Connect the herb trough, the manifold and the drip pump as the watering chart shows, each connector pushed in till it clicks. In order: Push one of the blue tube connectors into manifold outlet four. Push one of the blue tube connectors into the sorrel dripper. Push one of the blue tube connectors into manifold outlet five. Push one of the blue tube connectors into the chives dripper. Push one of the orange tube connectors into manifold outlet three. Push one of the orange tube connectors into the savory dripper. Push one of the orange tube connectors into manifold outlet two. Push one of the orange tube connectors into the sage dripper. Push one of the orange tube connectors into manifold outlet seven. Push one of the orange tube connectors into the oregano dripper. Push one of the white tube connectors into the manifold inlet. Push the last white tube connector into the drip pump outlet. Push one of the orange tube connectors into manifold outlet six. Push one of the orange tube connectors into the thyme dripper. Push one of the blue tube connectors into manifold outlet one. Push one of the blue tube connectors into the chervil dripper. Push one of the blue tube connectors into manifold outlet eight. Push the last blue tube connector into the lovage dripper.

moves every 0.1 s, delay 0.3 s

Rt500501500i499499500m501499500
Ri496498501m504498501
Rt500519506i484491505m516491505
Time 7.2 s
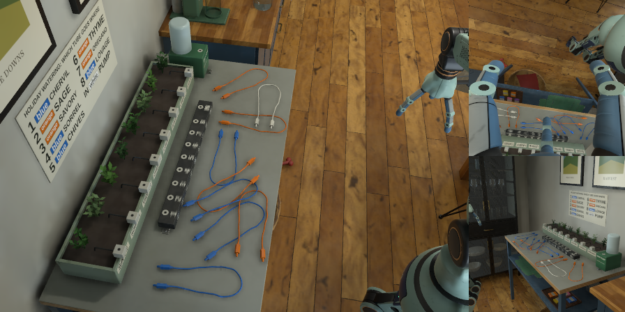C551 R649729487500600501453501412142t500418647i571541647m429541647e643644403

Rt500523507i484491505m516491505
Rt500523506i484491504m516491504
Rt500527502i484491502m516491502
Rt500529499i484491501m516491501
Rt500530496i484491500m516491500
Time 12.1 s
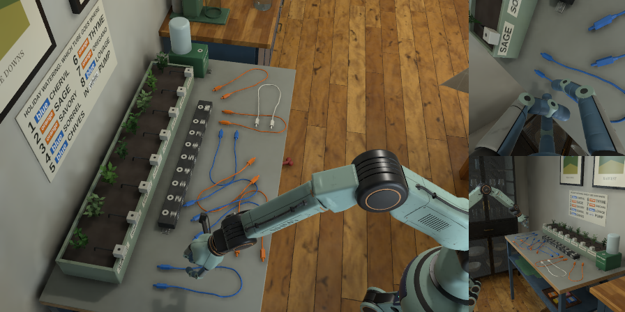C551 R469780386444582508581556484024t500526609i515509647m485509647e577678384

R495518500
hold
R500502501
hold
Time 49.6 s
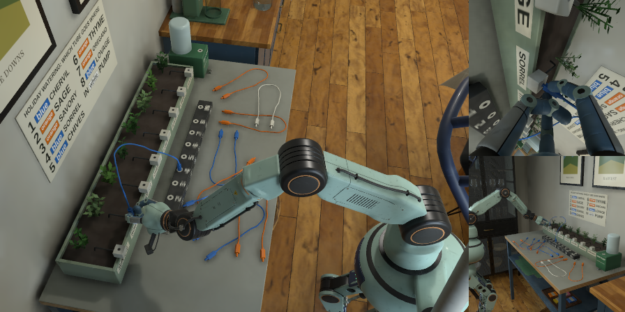C551 R429775425423548542464413534018t500527605i511504645m490506644e540687399

Rt500498501i506503499m494503499
hold
Rt500499502i506503499m494503499
R500501501t500500502i507504500m493504500
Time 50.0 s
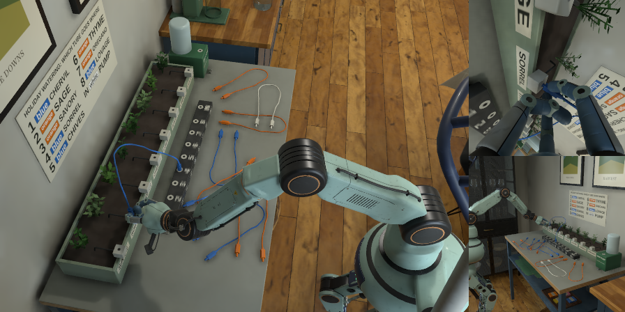C551 R429775425423548542464413534018t500527605i511504645m490507644e540687399

Rt500500502i503503502m497502502
Rt500500502i500502502m500500502
Rt500500502m502498502
Ri498500502m502499502
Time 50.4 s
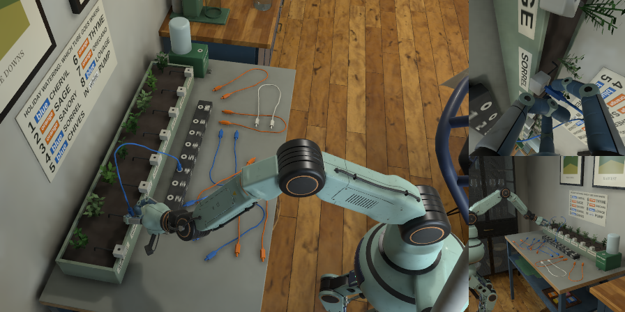C551 R429777425423548542464413534028t500526607i518508644m482510643e540687399

Ri499500501
hold
hold
Ri499500500
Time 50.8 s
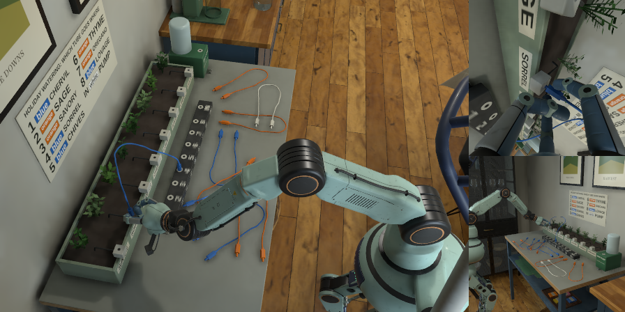C551 R429777425423548542464413534027t500526609i518510646m483510646e540687399

R500499500
R499495500
R498491501
R498489501
R499489501
